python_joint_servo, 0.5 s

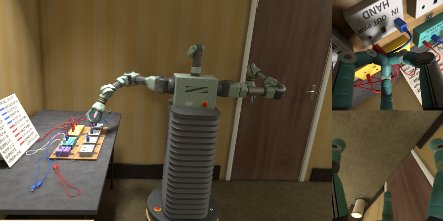R joints 97 101 -68 129 -133 149 150, 231 -474 274, 0 0 -100, 100 0 0, 142, tips 0 -82 147, 71 41 147, -71 41 147. L joints 89 33 105 119 -52 -58 -135, 27 682 106, -33 39 -86, -94 -23 26, 1, tips 0 7 134, 7 -4 130, -7 -7 134. Torso joints 313. Base. Camera -1728 362 719, 96 -10 -27, -8 -99 7
right.servo_j([1.695, 1.755, -1.189, 2.244, -2.323, 2.602, 2.624])
right.gripper.move(0.142)
right.move_thumb(0.000, -0.082, 0.147)
right.move_index(0.071, 0.041, 0.147)
right.move_middle(-0.071, 0.041, 0.147)
left.servo_j([1.559, 0.582, 1.841, 2.072, -0.901, -1.010, -2.348])
left.gripper.move(0.001)
left.move_thumb(0.000, 0.007, 0.134)
left.move_index(0.007, -0.004, 0.130)
left.move_middle(-0.007, -0.007, 0.134)
torso.move(0.313)
base.move(0.000, 0.000, 0.000)

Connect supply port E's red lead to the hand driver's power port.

left.servo_j([1.477, 0.536, 1.920, 2.112, -0.746, -0.964, -2.405])
left.gripper.move(0.000)
left.move_thumb(0.000, 0.000, 0.129)
left.move_index(0.005, -0.002, 0.129)
left.move_middle(0.001, 0.001, 0.127)
